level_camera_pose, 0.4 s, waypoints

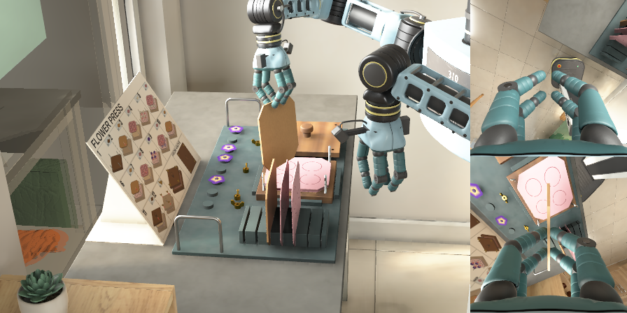R 58 772 1734, 7 98 -19, 83 -16 -54, 0, tips 19 -7 131, 19 8 131, -19 8 131, -19 -8 131. L 223 712 1215, 0 100 0, -27 0 96, 8, tips 19 12 131, 19 -12 131, -19 -12 131, -19 12 131. Base. Camera 1028, -2 47 88, 100 5 0
R515693684507598481583484446000t500500500i500500500m500500500r500500500 L556678554500600500473500596008t500500500i500500500m500500500r500500500 B500500500

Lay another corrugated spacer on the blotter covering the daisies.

R522697690504589454533456417000t500506498i500489495m500490496r500509496 Lm500500501
